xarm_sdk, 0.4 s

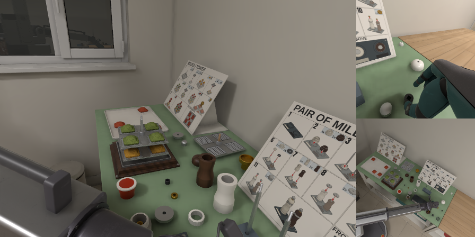R 905 -283 52, 30 35 -89, 76 -65 0, 18, tips 15 22 122, 15 73 123, 6 36 87, -8 32 78, -18 32 70. Base. Camera 744 -415 452, 6 92 -40, 100 -4 4
arm.set_servo_cartesian([905.0, -283.2, 51.5, -179.7, -27.1, 49.0])
arm.set_gripper_position(166)
arm.move_thumb(14.8, 21.5, 122.2)
arm.move_index(15.3, 73.2, 123.3)
arm.move_middle(5.9, 36.3, 87.0)
arm.move_ring(-8.5, 31.7, 78.2)
arm.move_little(-18.2, 32.3, 70.2)
base.move(0.0, 0.0, 0.0)

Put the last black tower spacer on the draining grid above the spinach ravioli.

arm.set_servo_cartesian([907.6, -278.1, 30.9, -179.8, -27.0, 55.5])
arm.set_gripper_position(169)
arm.move_thumb(14.7, 21.9, 122.2)
arm.move_index(15.2, 73.2, 123.3)
arm.move_middle(5.8, 36.4, 86.6)
arm.move_ring(-8.3, 31.4, 77.4)
arm.move_little(-17.9, 32.4, 70.3)
